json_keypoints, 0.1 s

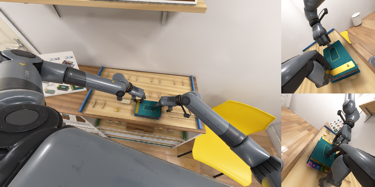R 456 -12 59, 0 15 -99, -1 99 15, 47, tips 17 3 123, 27 90 125, 6 44 75, -13 40 67. L 457 152 68, 0 0 -100, -35 94 0, 13, tips 17 -32 123, 25 -61 125, 6 -61 124, -13 -41 57. Base. Head 19 56. Camera 116 23 704, 53 18 -83, 32 -95 0
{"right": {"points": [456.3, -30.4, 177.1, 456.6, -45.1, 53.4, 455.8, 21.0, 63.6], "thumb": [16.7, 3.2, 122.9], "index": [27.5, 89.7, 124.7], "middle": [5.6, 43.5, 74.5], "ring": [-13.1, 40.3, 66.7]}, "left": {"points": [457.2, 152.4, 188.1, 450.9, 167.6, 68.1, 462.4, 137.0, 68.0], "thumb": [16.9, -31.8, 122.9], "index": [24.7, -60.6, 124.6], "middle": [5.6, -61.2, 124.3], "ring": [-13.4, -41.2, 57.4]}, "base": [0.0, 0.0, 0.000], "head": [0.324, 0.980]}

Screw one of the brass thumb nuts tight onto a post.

{"right": {"points": [456.7, -29.6, 171.3, 457.0, -45.1, 48.0, 456.2, 18.8, 56.8], "thumb": [17.0, 3.6, 122.3], "index": [26.5, 85.6, 125.1], "middle": [5.6, 43.3, 74.8], "ring": [-13.1, 40.6, 66.7]}, "left": {"points": [460.1, 152.1, 188.8, 458.2, 163.1, 68.9, 460.7, 143.2, 68.7], "thumb": [17.8, -50.3, 116.9], "index": [23.7, -50.0, 121.3], "middle": [5.6, -50.6, 119.6], "ring": [-13.3, -41.7, 56.9]}, "base": [0.0, 0.1, 0.000], "head": [0.327, 0.979]}
